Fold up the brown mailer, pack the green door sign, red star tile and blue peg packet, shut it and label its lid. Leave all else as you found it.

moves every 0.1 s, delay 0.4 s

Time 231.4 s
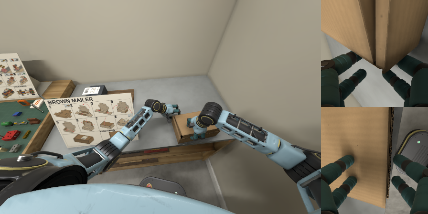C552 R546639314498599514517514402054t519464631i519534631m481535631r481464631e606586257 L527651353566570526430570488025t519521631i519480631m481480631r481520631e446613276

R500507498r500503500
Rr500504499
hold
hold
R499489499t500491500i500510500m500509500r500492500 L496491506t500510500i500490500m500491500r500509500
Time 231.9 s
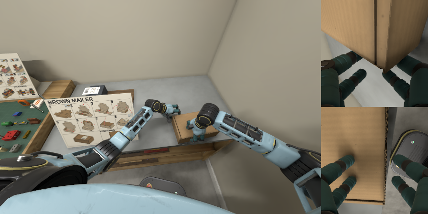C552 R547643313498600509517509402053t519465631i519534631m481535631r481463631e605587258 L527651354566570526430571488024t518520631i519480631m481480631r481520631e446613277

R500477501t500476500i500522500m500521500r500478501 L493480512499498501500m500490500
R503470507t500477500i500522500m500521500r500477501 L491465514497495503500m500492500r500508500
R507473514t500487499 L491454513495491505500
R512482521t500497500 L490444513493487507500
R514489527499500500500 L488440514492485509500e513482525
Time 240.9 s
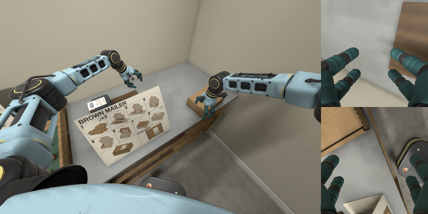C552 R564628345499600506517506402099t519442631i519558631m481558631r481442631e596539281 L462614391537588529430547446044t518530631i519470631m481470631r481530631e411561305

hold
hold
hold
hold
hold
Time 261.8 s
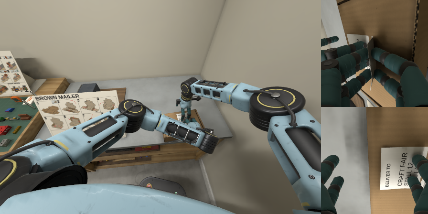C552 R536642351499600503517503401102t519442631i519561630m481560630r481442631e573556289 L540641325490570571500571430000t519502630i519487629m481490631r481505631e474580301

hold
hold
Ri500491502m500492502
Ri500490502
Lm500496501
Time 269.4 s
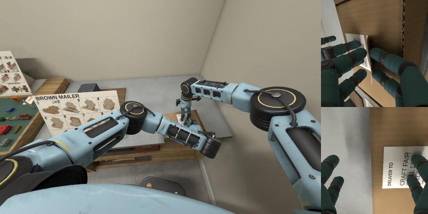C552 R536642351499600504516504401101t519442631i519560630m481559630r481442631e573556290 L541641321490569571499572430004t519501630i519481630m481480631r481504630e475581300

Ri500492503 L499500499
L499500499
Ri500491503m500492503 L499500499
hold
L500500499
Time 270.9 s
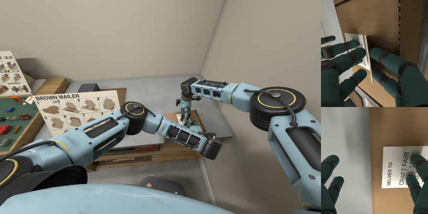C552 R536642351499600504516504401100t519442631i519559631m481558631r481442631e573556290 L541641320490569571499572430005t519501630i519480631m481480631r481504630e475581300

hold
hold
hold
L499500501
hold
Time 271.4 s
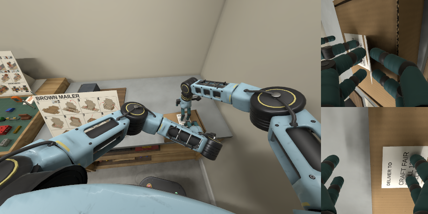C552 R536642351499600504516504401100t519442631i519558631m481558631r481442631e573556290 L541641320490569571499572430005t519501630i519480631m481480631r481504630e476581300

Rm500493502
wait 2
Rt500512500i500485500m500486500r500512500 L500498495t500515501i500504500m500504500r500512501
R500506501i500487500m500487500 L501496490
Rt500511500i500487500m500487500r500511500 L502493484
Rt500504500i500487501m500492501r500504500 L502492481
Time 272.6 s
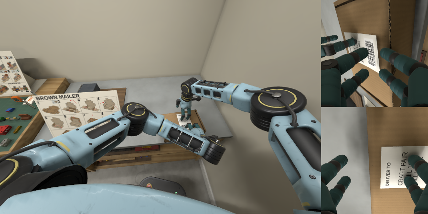C552 R536642351499600504516504401084t519455631i519555630m481554630r481454631e573556290 L542639315490569571499572430016t519516631i519484631m481484631r481515631e477581299

R501484488i500495500m500495501 L435483497485499498500e442469533
R502488482500500500500t500501500i500499500m500498501r500501500 L432487498482499498500e434461530
R502493479t500505500i500494501m500493501r500508500 L431489498479498498500e425466521
R503497478t500500499i500499500m500499500r500501500 L431490498478498498500e416476509
R503499478499500500500t500499500i500498500r500499500 L435490499479499498500e415484497
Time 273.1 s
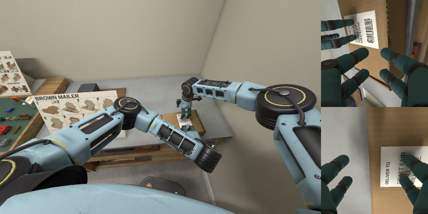C552 R536640349499600506516506401074t519456631i519547631m481546631r481456631e576553288 L530631308492573568500568427016t519516631i519484631m481484631r481516631e467578304

R503499478498500500500 L455493499486499498500e439490493
R503501478 L477496499
R504506480 L494499499
R505511483498500500500
R503513489
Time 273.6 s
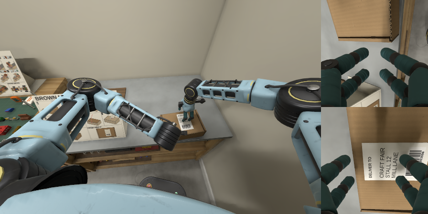C552 R538636341499600506516507402069t519458631i519543631m481542632r481459631e583547286 L500626307496590543502543410016t519516631i519484631m481484631r481516631e434565312

R501512495 L500500499
R499511498
R499510499
R500507499
hold
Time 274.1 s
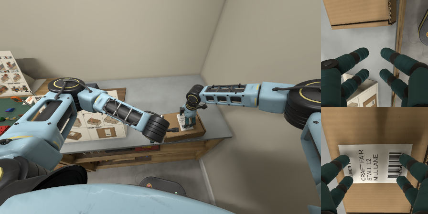C552 R539640334499600504516504401070t519457631i519543631m481543631r481458631e587547284 L495626307496593538503538407016t519516631i519484631m481484631r481516631e426564311

hold
hold
R500506499501500500500
Rr500499500
hold
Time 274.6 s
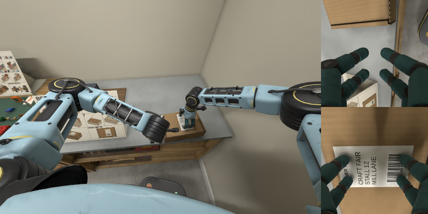C552 R539642334499600503516504401070t519457631i519543631m481543631r481457631e586549285 L495626307496592538503538408016t519516631i519484631m481484631r481516631e426564312

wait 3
Ri500500501
hold
hold
R500506499498500500500
R500506500496500499500 L501500499
R500506500496500499500i500501500
hold
R500507499497500500500i500500499r500498500 L500500501
hold
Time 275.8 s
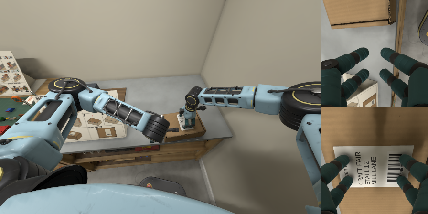C552 R539642334500600503516503401070t519457631i519543631m481543631r481457631e586549286 L495626307496593538503538408016t519516631i519484631m481484631r481516631e426564312

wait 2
R501493498498499500500e498494501
R502479499499499500500r500497501
R505466501500500500500r500499501
R509459502502500500500r500501500
R518455506502500501500
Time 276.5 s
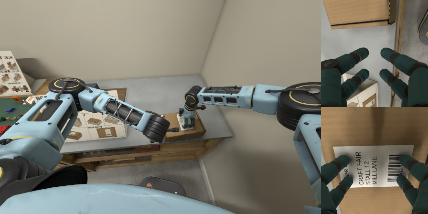C552 R539642335500600501516501401069t519457631i519543631m481543631r481458631e585550286 L495626307496593538503538408016t519516631i519484631m481484631r481516631e426564312

R526451511503500501500e517477487
R531448516503500501500
R530450516503500500500
R521465510
R510482504
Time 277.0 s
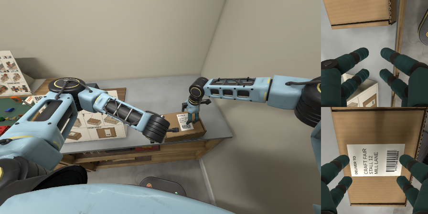C552 R542628335500600503516503401070t519457631i519543631m481543631r481457631e590541282 L495626307496593538503538407016t519516631i519484631m481484631r481516631e426564311

hold
hold
hold
hold
hold
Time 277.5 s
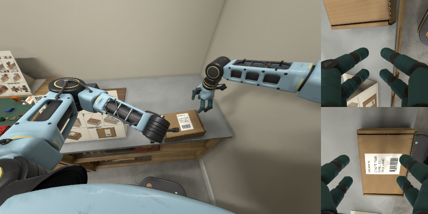C552 R553610340499600507516507402070t519457631i519543631m481543631r481457631e596534277 L495626307496593538503538407016t519516631i519484631m481484631r481516631e426564311

hold
hold
hold
hold
hold
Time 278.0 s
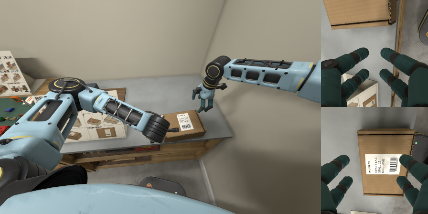C552 R553610341499600506516507402070t519457631i519543631m481543631r481457631e596534277 L495626307496593538503538407016t519516631i519484631m481484631r481516631e426564311

hold
hold
hold
hold
hold
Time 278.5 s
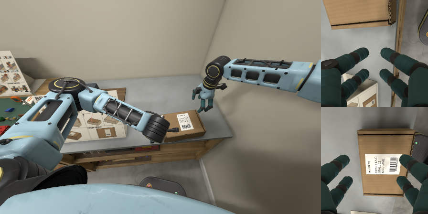C552 R553610341499600506516507402070t519457631i519543631m481543631r481457631e596534277 L495626307496593538503538407016t519516631i519484631m481484631r481516631e426564311

done
